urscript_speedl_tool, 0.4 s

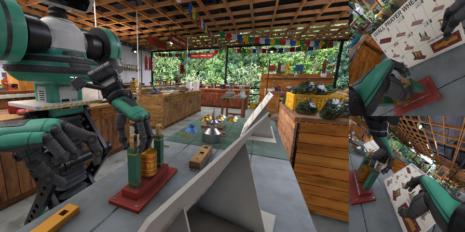R -173 157 304, 49 84 23, 80 -54 27, 56, tips 15 12 124, 24 82 125, 6 83 125, -10 40 66, -21 39 60. L -109 178 470, 1 100 -2, -92 2 38, 37, tips 15 -21 124, 24 -72 126, 7 -73 126, -10 -40 66, -22 -39 60. Base. Camera 336, 0 19 98, 100 -1 0

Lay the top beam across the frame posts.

speedl(in_tool([0.021, -0.084, 0.017, 0.24, -0.03, 0.37]), a=5) # right
rq_move(105) # right
set_thumb([0.000, 0.000, 0.000]) # right
set_index([0.000, 0.000, 0.000]) # right
set_middle([0.000, 0.000, 0.000]) # right
set_ring([0.000, 0.000, 0.000]) # right
set_little([0.000, 0.000, 0.000]) # right
speedl(in_tool([-0.066, -0.014, -0.158, 0.14, 0.08, 0.25]), a=5) # left
rq_move(157) # left
set_thumb([0.000, 0.000, 0.000]) # left
set_index([0.000, 0.000, 0.000]) # left
set_middle([0.000, 0.000, 0.000]) # left
set_ring([0.000, 0.000, 0.000]) # left
set_little([0.000, 0.000, 0.000]) # left
set_base([0.000, 0.000, 0.000])
